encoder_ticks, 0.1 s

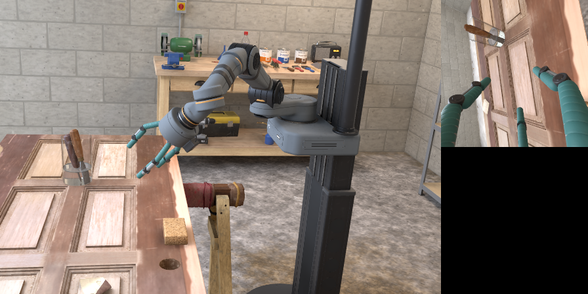R joints -23 -33 52 66 -69 81 -63, 638 347 1075, 57 -35 -74, -78 -51 -36, 109. Torso joints 842. Base. Camera 682 1789 1625, -18 -93 -32, -98 17 6
1791,1669,2634,2798,1262,2964,1331,109,842,0,0,2048

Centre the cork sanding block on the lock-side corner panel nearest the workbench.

1757,1715,2649,2721,1421,2952,1220,109,842,0,0,2048
